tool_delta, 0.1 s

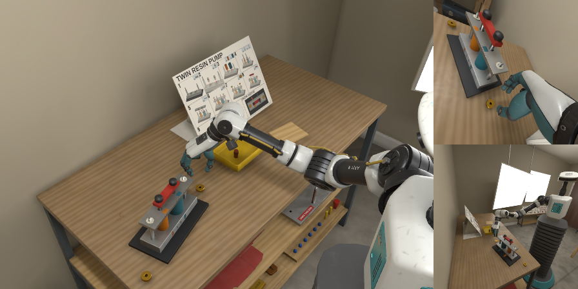R -59 962 960, -1 100 0, -98 -1 -18, 38, tips 15 20 124, 24 73 126, 7 73 125, -10 40 66, -22 39 59. Base. Camera 1061, 0 66 75, 100 0 0

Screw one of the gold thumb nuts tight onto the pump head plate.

R500499543500500500501t500500500i500501500m500500500r500500500l500500500 B500500500
